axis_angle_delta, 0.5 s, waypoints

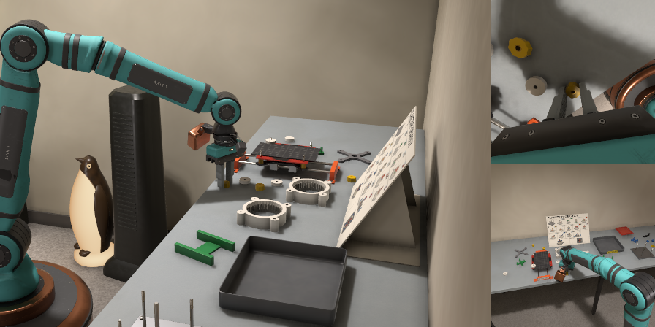R 709 -84 15, 0 0 -100, -84 -54 0, 24. Base. Camera 358 -1676 687, 23 91 -35, 97 -24 2

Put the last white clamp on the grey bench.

position: 0.0 0.0 0.4; rotation: 0.54 0.41 0.74 0.1; gripper: 3.9
base: 0.0 0.0 0.0
